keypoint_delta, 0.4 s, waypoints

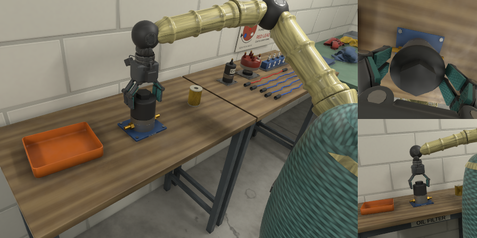R -75 464 797, 0 100 0, 80 0 60, 101. Camera 1428, 6 55 83, 99 -11 0

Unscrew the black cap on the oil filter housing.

R500501501480499541520499459
